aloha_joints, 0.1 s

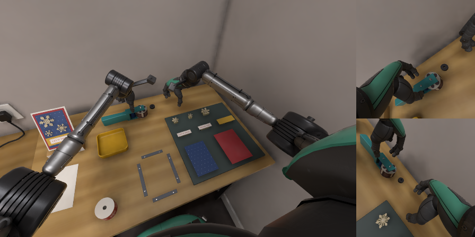R joints 41 39 -37 86 47 -60 5, 595 -217 75, 1 0 -100, 93 36 1, 64, tips 15 7 124, 24 87 125, 7 87 125, -10 40 66, -22 39 59. L joints 53 -2 -47 62 7 -72 44, 623 -29 78, -1 1 -100, -100 -1 1, 43, tips 15 -18 125, 24 -76 126, 6 -76 125, -10 -41 66, -21 -39 59. Torso joints 286. Base. Camera 110 -30 556, 59 -26 -76, -37 -93 3
[0.924, -0.029, -0.816, 1.088, 0.127, -1.259, 0.772, 0.45, 0.015, -0.018, 0.125, 0.024, -0.076, 0.126, 0.006, -0.076, 0.125, -0.010, -0.041, 0.066, -0.021, -0.039, 0.059, 0.718, 0.673, -0.649, 1.498, 0.816, -1.041, 0.090, 0.67, 0.015, 0.007, 0.124, 0.024, 0.087, 0.125, 0.007, 0.087, 0.125, -0.010, 0.040, 0.066, -0.022, 0.039, 0.059, 0.286, 0.000, 0.000, 0.000]

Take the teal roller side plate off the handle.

[0.924, -0.019, -0.865, 1.041, 0.145, -1.198, 0.806, 0.45, 0.015, -0.018, 0.125, 0.024, -0.076, 0.126, 0.007, -0.076, 0.125, -0.010, -0.041, 0.066, -0.021, -0.039, 0.059, 0.717, 0.672, -0.650, 1.495, 0.815, -1.038, 0.089, 0.73, 0.015, 0.004, 0.124, 0.024, 0.089, 0.125, 0.007, 0.090, 0.125, -0.010, 0.040, 0.066, -0.022, 0.039, 0.059, 0.287, 0.000, 0.000, 0.000]
